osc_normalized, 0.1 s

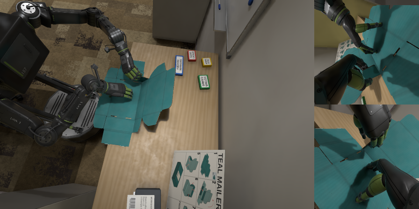R 531 10 818, -2 2 -100, 91 42 -1, 96, tips 15 -9 124, 21 103 125, 4 104 125, -12 103 122, -28 102 103. L 603 125 871, 65 5 -76, -11 99 -3, 25, tips 15 -28 124, 19 -69 125, 5 -69 126, -13 -61 120, -28 -65 109. Base. Camera 792 -352 1689, -5 37 -93, 97 22 4

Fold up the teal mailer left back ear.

[0.002, -0.001, 0.015, 0.000, 0.000, 0.000, -1.00, 0.000, 0.000, 0.000, 0.000, 0.000, 0.000, 0.000, 0.000, 0.000, 0.000, 0.000, 0.000, 0.000, 0.000, 0.000, 0.011, 0.023, 0.032, -0.002, 0.080, 0.001, 0.20, 0.000, 0.009, 0.006, 0.006, -0.024, 0.000, -0.006, -0.027, -0.001, 0.003, -0.027, 0.001, -0.001, -0.028, 0.001, 0.000, 0.000, 0.000]
